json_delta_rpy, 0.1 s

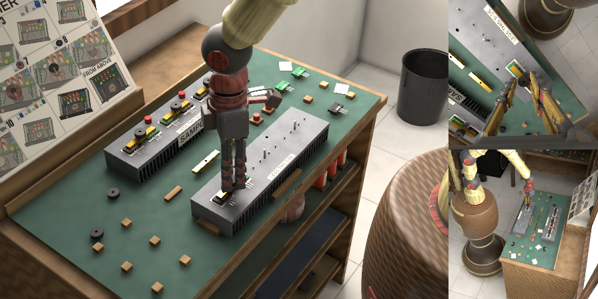R 389 -270 106, -1 1 -100, 6 100 1, 31. Base. Camera 616 502 890, -20 -72 -67, -96 28 -2

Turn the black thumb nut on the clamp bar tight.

{"arm": {"rotation": {"roll": -0.1, "pitch": 0.0, "yaw": 11.8}}}
